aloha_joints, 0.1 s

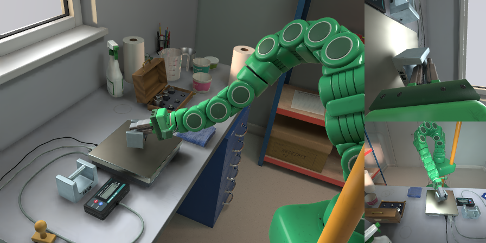R joints -50 12 24 32 130 13 -112, 439 598 131, 18 93 -32, 6 31 95, 12. Camera -461 562 783, 82 -11 -57, -10 -99 6
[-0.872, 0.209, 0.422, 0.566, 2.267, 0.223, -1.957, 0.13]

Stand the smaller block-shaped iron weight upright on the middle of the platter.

[-0.867, 0.210, 0.420, 0.567, 2.262, 0.228, -1.957, 0.00]
